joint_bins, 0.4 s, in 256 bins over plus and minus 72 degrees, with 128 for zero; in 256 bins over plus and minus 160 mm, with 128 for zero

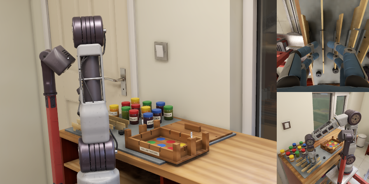R joints -63 0 122 0 59 57, 495 337 57, 0 0 -100, 99 10 0, 22, tips 18 -19 147, 18 20 147, -18 20 147, -18 -20 147. Torso joints 246. Base. Camera -418 -1314 601, 56 80 -22, 81 -59 -5

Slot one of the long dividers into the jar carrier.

128 129 131 128 123 128 11 128 133 128 128 124 128 128 124 128 128 132 128 128 128 128 128
